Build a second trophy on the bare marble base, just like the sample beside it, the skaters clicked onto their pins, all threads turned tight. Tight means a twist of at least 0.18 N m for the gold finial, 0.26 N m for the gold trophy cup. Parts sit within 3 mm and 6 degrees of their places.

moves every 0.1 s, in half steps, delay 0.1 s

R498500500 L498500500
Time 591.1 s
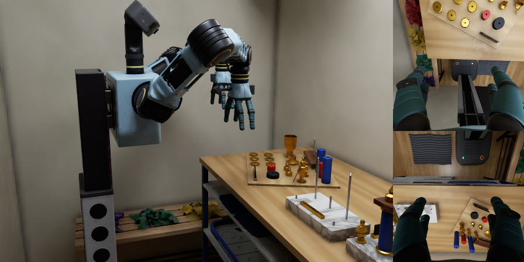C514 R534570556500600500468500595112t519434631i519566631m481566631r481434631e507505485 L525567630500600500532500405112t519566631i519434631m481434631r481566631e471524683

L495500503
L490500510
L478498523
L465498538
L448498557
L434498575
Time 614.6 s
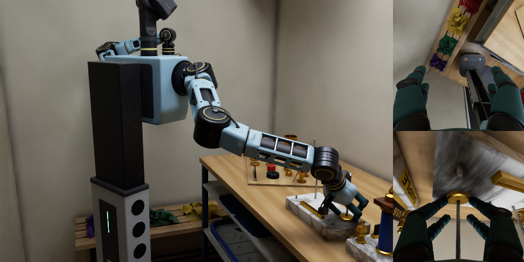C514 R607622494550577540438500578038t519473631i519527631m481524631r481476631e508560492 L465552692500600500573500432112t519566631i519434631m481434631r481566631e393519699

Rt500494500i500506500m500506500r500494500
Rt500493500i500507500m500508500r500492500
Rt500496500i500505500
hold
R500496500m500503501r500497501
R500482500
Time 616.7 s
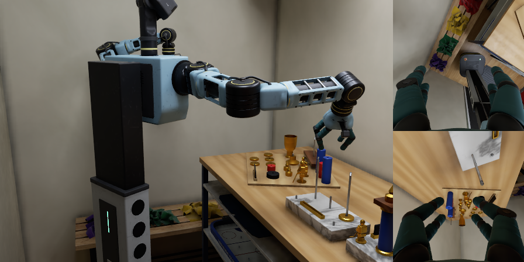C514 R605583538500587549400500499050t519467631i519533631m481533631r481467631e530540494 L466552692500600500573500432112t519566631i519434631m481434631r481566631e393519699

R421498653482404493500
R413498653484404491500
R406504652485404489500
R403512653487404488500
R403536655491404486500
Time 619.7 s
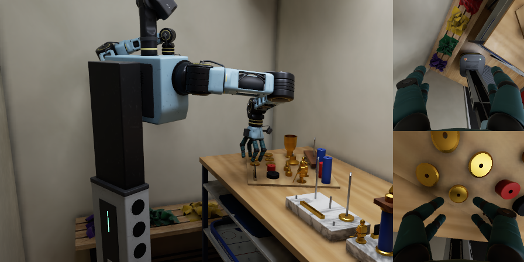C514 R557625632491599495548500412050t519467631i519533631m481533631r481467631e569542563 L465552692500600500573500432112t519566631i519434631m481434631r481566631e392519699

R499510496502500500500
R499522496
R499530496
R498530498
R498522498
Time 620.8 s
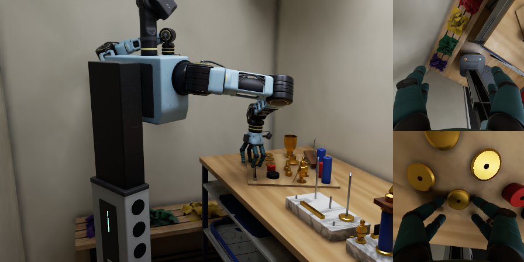C514 R557631632491599496548500412047t519469631i519532631m481532632r481468632e569545564 L465552692500600500573500432112t519566631i519434631m481434631r481566631e392519699

Rt500501500i500499500m500498500r500502500
Rt500505499i500493499m500493498r500507498
Rt500502500i500497500m500497500r500503500
Rt500504499i500494499m500494499r500506499
Rt500507499i500490498m500490498r500510498
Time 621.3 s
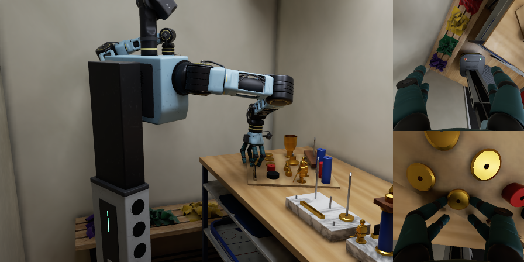C514 R557631632491599496548500412038t519473631i519527631m481525631r481475631e569545564 L465552692500600500573500432112t519566631i519434631m481434631r481566631e392519699

Rt500509498i500487497m500488497r500512497
Rt500506499i500491498m500494498r500506498
Ri500492498m500498500r500502500
Rt500504499i500494499m500503501r500497501
Ri500495499m500504501r500496501
R500492498t500503499i500496499m500505501r500495501
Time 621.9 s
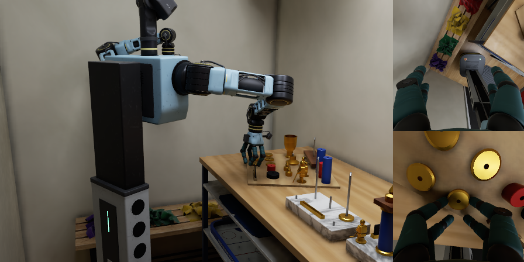C514 R557631632491599496548500412036t519474631i519526631m481518629r481482629e569545564 L465552692500600500573500432112t519566631i519434631m481434631r481566631e392519699

R500476498t500502500i500496499
R501448494500502500500i500497499m500503501r500497501
R501418485500504500500m500502501r500498501
R507402466500510500500
R517404441500516500500m500501500r500499500
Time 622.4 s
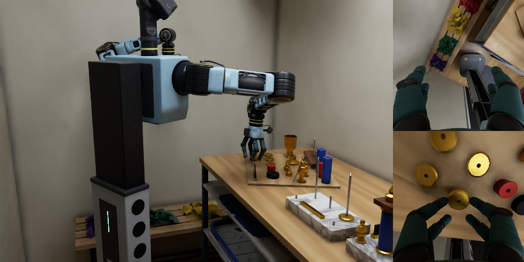C514 R558622631491600496547501411037t519474631i519527631m481522631r481478631e569542562 L465552692500600500573500432112t519566631i519434631m481434631r481566631e392519699

R529416410500526500500i500497500m500501500r500499500
R539430380498536500500t500502500
R546438356498542502500
R552442343498546502500
R552444336498548502500
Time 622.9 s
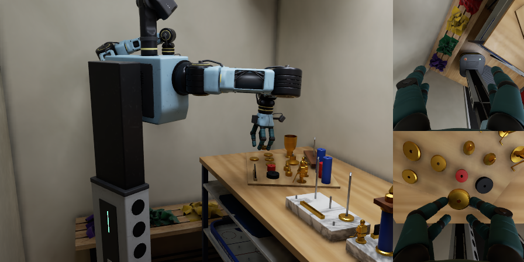C514 R566605607490600499523501403037t519474632i519527631m481523631r481477631e566535532 L465552692500600500573500432112t519566631i519434631m481434631r481566631e392519699

R552446336498548500500
R550446337498548500500
R550446337496548501500e399510384
R550444335496548501500e401518404
R552444334498548500500
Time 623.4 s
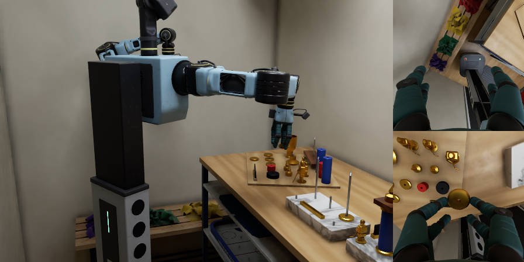C514 R577593573490599503489501401037t519474632i519527631m481523631r481477631e547536504 L465552692500600500573500432112t519566631i519434631m481434631r481566631e392519699

R550446337498548500500
R550448337498548500500
R546458346496546501500e438508466
R543472361496540501500e452512477
R533490389498532500500e469508486
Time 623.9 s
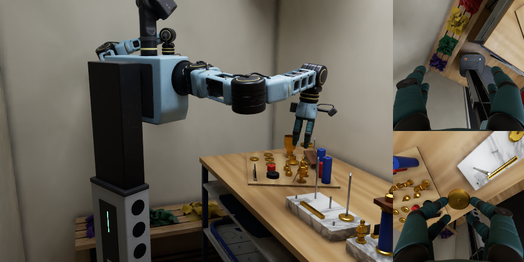C514 R587584541491599506457501410037t519474632i519527631m481523631r481477631e531539494 L465552692500600500573500432112t519566631i519434631m481434631r481566631e392519699

R525510421498524500500
R512518451
R505514474498508498500
hold
hold
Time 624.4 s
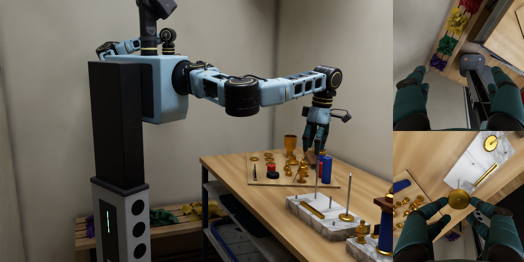C514 R591586531491599506448501415037t519474632i519527631m481523631r481477631e528540492 L465552692500600500573500432112t519566631i519434631m481434631r481566631e392519699

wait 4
R496498501
hold
hold
hold
R496504501
R496510501
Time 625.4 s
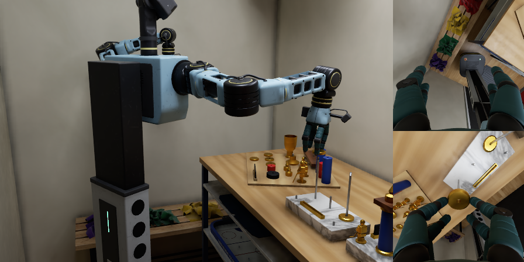C514 R590586531492599506448501415037t519474632i519527631m481523631r481477631e527540492 L465552692500600500573500432112t519566631i519434631m481434631r481566631e392519699

R496516501
R496518501
R498518500
R498514500
R498508498
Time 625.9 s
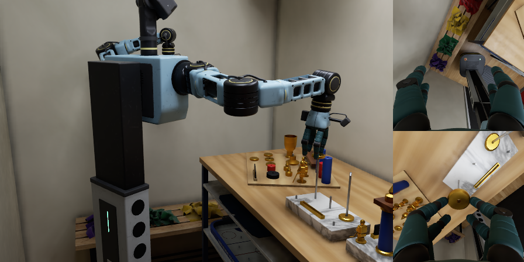C514 R590590531492599506447500415037t519474632i519527631m481523631r481477631e527539492 L465552692500600500573500432112t519566631i519434631m481434631r481566631e392519699

hold
hold
hold
R498504500
R500508500
R498508500
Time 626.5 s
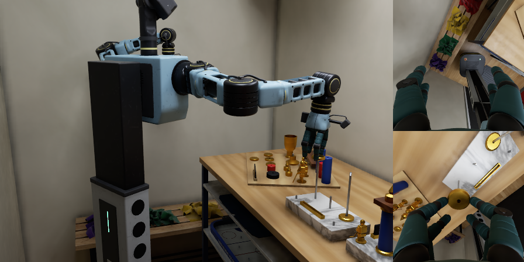C514 R590591531492599506447501415037t519474632i519527631m481523631r481477631e527539492 L465552692500600500573500432112t519566631i519434631m481434631r481566631e392519699

R496504501
hold
R493500497500500500500
R497500496
hold
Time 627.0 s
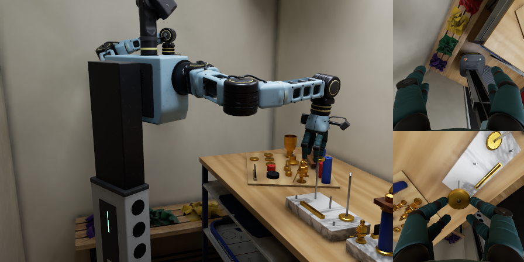C514 R590592531492599506448500415037t519474632i519527631m481523631r481477631e527539492 L465552692500600500573500432112t519566631i519434631m481434631r481566631e392519699

R500500500
R500500502500500502500
R500506500504500507500
R500512498509500514500
R500522498515500525500e527506513
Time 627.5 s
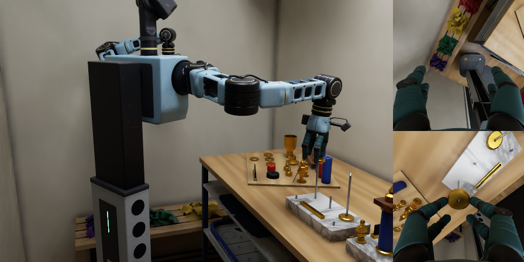C514 R591593531488599508448500415037t519474632i519527631m481523631r481477631e529539493 L465552692500600500573500432112t519566631i519434631m481434631r481566631e392519699

R503532495522500536500e543506522
R505538495527500543500e555504530
R507542494528500545500
R505544495528500545500
R505544495527500543500
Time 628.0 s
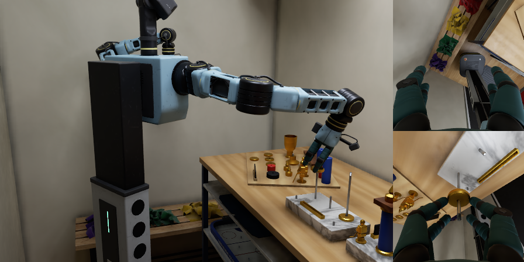C514 R591600531463590523448500415037t519474632i519527631m481523631r481477631e537540497 L466552692500600500573500432112t519566631i519434631m481434631r481566631e392519699

R503546495521500534500
R503550495515500523500
R501554496
R499560496
R500562498
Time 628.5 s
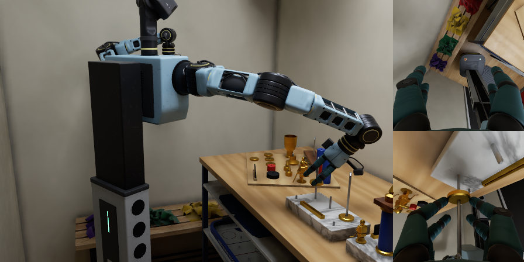C514 R592611530445576534448500415036t519474632i519527631m481523631r481477631e552538509 L465552692500600500573500432112t519566631i519434631m481434631r481566631e392519699

R498562498
R498552500
R498538500
R498522500
hold
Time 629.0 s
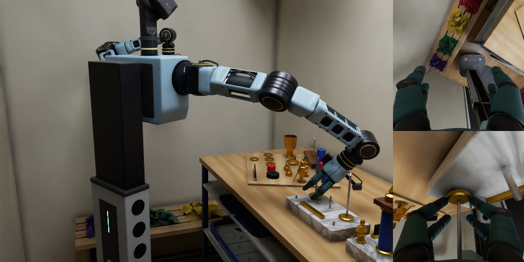C514 R592622530445576533448500415036t519474632i519527631m481523631r481477631e557539515 L466552692500600500573500432112t519566631i519434631m481434631r481566631e392519699

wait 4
Rt500501500i500499500
Rt500499500i500499500
Rt500498500i500502500m500502500r500498500
Rt500495500i500505500m500505500r500495500
Rt500492500i500509500m500509500r500491500
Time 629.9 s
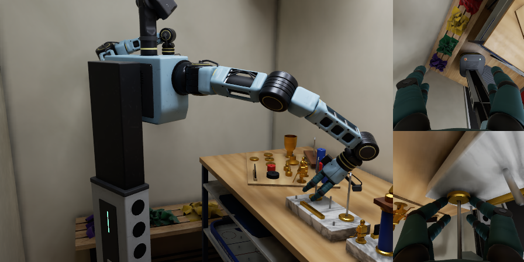C514 R592622530445577533448500415039t518473631i519528631m481524631r481476631e557539515 L465552692500600500573500432112t519566631i519434631m481434631r481566631e392519699

Rt500491500i500510500m500508500r500492500
Ri500509499m500506500r500494500
Rt500495499i500507499
R498492498
R498478500i500498500
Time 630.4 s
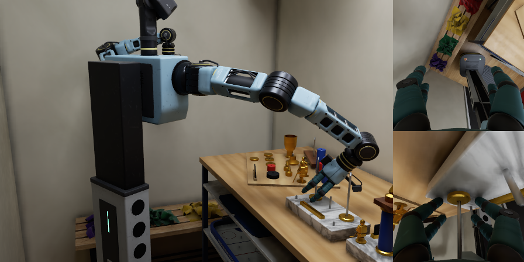C514 R592622530445577533448500415058t518464631i519538630m481532631r481468631e557539515 L465552692500600500573500432112t519566631i519434631m481434631r481566631e392519699

R496454503t500502500i500495500
R495426503500502500500t500503501i500495501
R488406513500506498500e451486441
R479394527497514495500t500502500
R467404550491524487500t500511500i500489500m500488500r500512500
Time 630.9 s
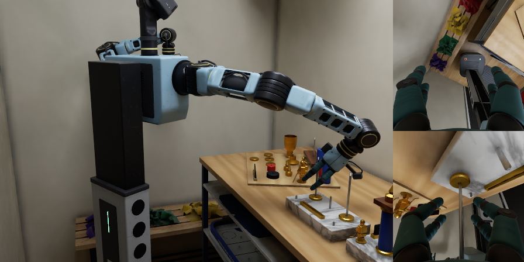C514 R591608532447578535445500416051t518466631i519534631m481532631r481468631e549537506 L465552692500600500573500432112t519566631i519434631m481434631r481566631e392519699

R454424575486536482500t500512500i500488500
R441450602481548477500t500512500i500488500m500488500r500512500
R431472622477558476500t500502500i500497500m500498500r500502500e419492451
R423486634473564477500t500505498i500492498m500493498r500507498e438494468
R421492641471566477500t500502500i500498500m500499500r500501500e466490482
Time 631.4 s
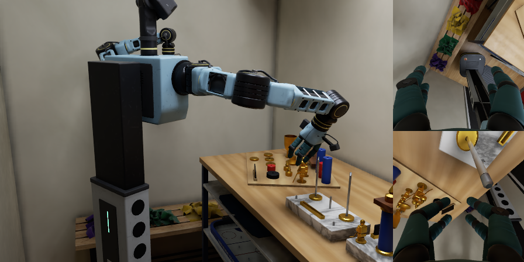C514 R581598552472590535421499439028t518478631i519522631m481521631r481479631e531535494 L465552692500600500573500432112t519566631i519434631m481434631r481566631e393519699

R419500643467566480500t500506499i500492498m500493499r500507499e505486503
R419508643466566484500t500507498i500490497m500490497r500510497e550486526
R419530643467566488500t500501500i500498500m500499500r500501500e595494556
R422554640465564491500t500503499i500494499m500495499r500505499
R429578631468560494500t500497502i500505502m500505502r500495502
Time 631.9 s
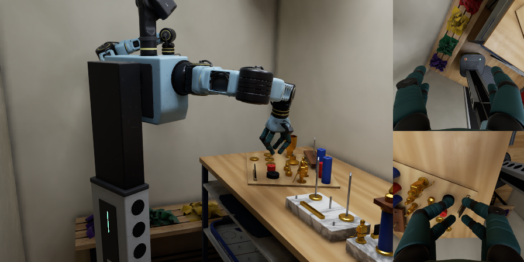C514 R567601578495598519403499477014t518484630i519514629m481514629r481486629e537533497 L465552692500600500573500432112t519566631i519434631m481434631r481566631e393519699

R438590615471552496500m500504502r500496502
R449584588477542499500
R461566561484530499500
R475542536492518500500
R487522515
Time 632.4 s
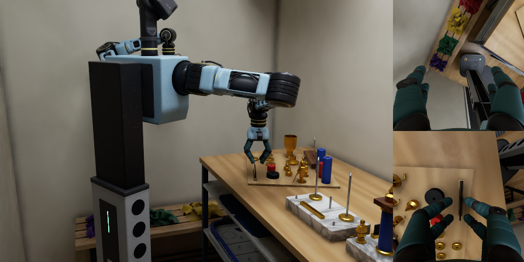C514 R556618599500600500400500510020t518482631i519518631m481518631r481482631e563540525 L465552692500600500573500432112t519566631i519434631m481434631r481566631e392519699

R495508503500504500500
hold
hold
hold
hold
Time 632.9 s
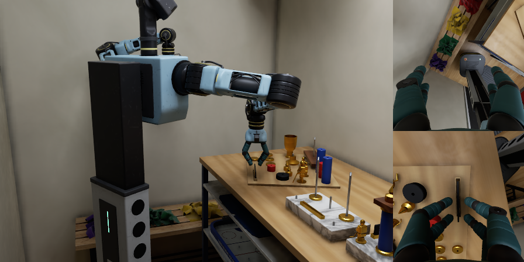C514 R556619599500600500401500511020t518482631i519518631m481518631r481482631e563541527 L465552692500600500573500432112t519566631i519434631m481434631r481566631e392519699

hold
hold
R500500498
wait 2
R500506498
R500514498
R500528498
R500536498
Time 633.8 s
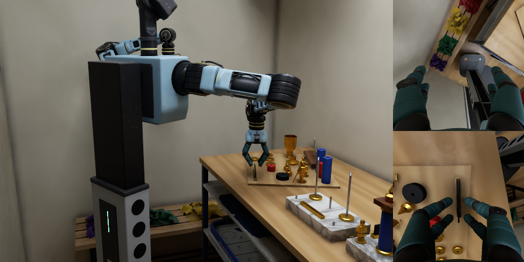C514 R556621599500600500401500511020t518482631i519518631m481518631r481482631e563541527 L465552692500600500573500432112t519566631i519434631m481434631r481566631e392519699

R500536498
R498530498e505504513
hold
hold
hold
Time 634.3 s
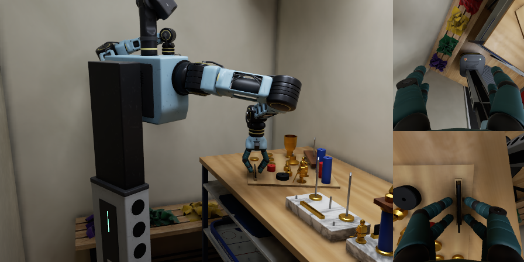C514 R556627599500600500401500511020t518482631i519518631m481518631r481482631e564542529 L465552692500600500573500432112t519566631i519434631m481434631r481566631e392519699

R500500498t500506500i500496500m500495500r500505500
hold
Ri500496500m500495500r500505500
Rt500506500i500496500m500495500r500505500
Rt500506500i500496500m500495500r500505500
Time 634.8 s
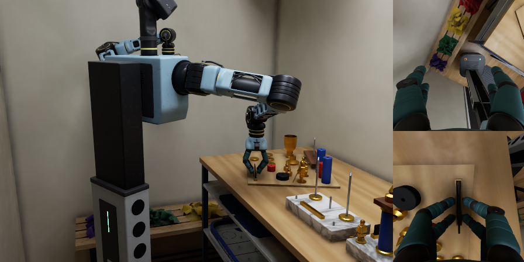C514 R556627599500600500401500511012t518487631i519515631m481514631r481486631e564542529 L465552692500600500573500432112t519566631i519434631m481434631r481566631e392519699

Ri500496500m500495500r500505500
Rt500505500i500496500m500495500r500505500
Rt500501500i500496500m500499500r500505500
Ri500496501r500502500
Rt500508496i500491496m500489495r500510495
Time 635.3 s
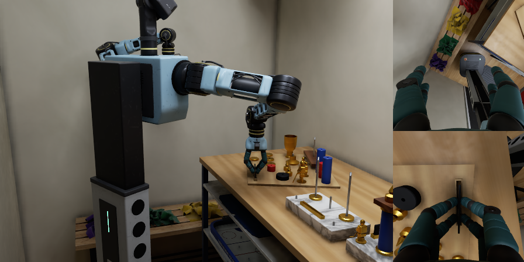C514 R556627599500600500401500511002t518492632i519510632m481510632r481492632e564542529 L465552692500600500573500432112t519566631i519434631m481434631r481566631e392519699

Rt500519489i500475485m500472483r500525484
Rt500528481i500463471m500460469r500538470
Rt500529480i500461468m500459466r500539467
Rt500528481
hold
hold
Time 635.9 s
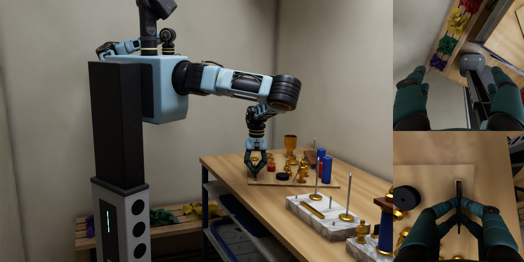C514 R556627599500600500401500511000t518495630i519508630m481507631r481494630e564542529 L465552692500600500573500432112t519566631i519434631m481434631r481566631e392519699

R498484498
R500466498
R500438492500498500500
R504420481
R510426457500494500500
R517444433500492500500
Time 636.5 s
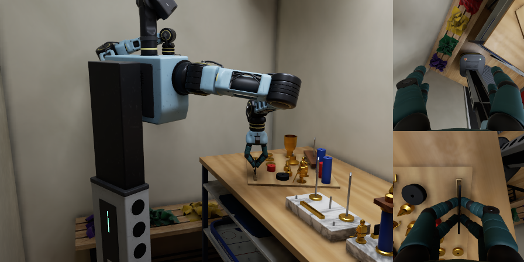C514 R557617597500600500401500510000t518495630i519508630m481507631r481494630e562539523 L465552692500600500573500432112t519566631i519434631m481434631r481566631e392519699

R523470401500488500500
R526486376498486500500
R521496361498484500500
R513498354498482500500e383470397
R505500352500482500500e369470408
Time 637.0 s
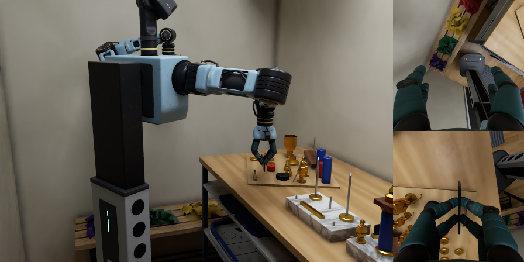C514 R561612575500600501400500501000t518495630i519508630m481507631r481494630e544533502 L465552692500600500573500432112t519566631i519434631m481434631r481566631e392519699

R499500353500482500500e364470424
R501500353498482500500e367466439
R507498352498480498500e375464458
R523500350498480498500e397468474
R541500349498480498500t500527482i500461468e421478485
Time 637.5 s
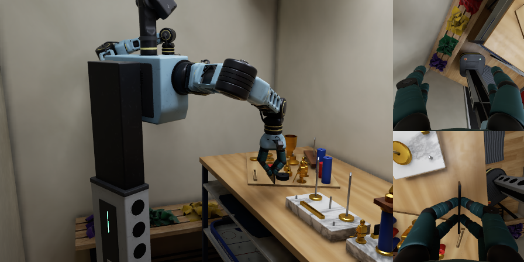C514 R563612545500600501401500488000t518495630i519508630m481507631r481494630e517526489 L465552692500600500573500432112t519566631i519434631m481434631r481566631e392519699

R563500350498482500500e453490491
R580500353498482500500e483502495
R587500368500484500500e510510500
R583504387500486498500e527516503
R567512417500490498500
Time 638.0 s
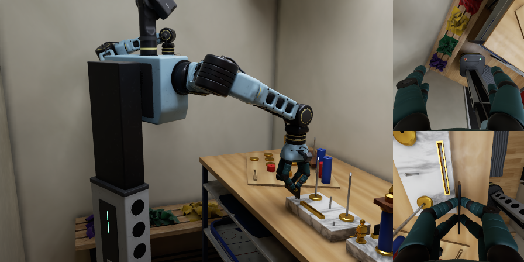C514 R576612515499600501403499475000t518495630i519508630m481507631r481494630e513527488 L465552692500600500573500432112t519566631i519434631m481434631r481566631e392519699

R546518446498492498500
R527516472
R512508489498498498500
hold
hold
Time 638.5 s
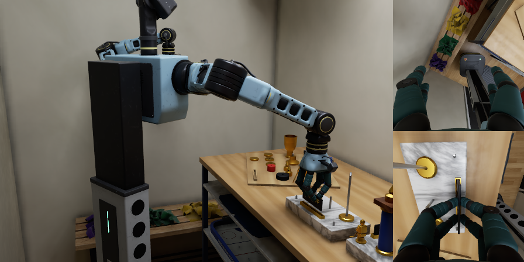C514 R584615506499600501404500471000t518495630i519508630m481507631r481494630e517528489 L465552692500600500573500432112t519566631i519434631m481434631r481566631e392519699

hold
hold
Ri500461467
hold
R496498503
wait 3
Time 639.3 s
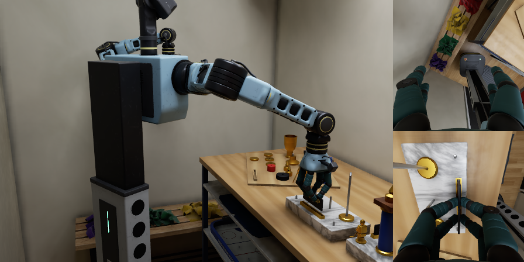C514 R585615506500600500404500471000t518495630i519508630m481507631r481494630e517528489 L465552692500600500573500432112t519566631i519434631m481434631r481566631e392518699

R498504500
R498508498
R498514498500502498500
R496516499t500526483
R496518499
